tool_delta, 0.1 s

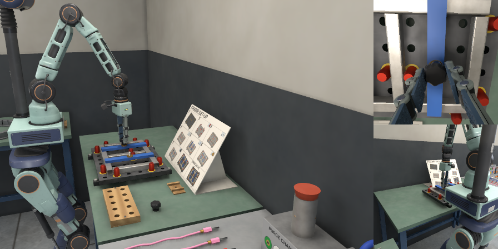R -313 536 1543, 0 100 0, -60 0 80, 34. Base. Camera 1454, 0 29 96, 100 1 0

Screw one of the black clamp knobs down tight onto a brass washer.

R499500500501499499511 B500500500
